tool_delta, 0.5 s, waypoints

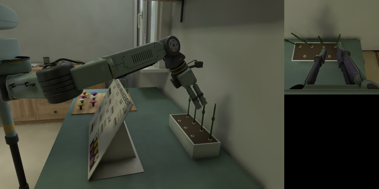R 223 242 677, 55 83 9, 18 -2 -98, 30. Base. Camera 465, 1 31 95, 100 -2 0

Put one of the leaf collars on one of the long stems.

R434326451501498500500 B500500500
